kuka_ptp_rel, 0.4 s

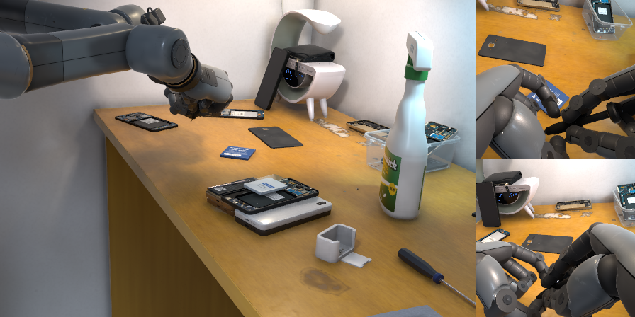R joints -16 30 -15 114 24 -33 58, 516 -219 107, 28 65 -71, 92 -39 2, 1, tips 16 37 123, 24 54 124, 6 55 125, -14 43 56. L joints 34 6 -60 74 27 -42 80, 524 -203 79, -26 -65 -71, -96 9 27, 11, tips 17 -26 108, 25 -63 109, 6 -44 67, -13 -42 59. Torso joints 723. Base. Camera -174 -1048 377, 65 68 -32, 73 -68 4

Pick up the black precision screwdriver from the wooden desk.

R: GRIP(0.0)
L: GRIP(12.1)
L: SET_thumb({thumb_x -0.3, thumb_y -3.1, thumb_z -1.8})
L: SET_middle({middle_x 0.0, middle_y 1.4, middle_z 4.2})
L: SET_ring({ring_x 0.4, ring_y 0.8, ring_z 4.0})
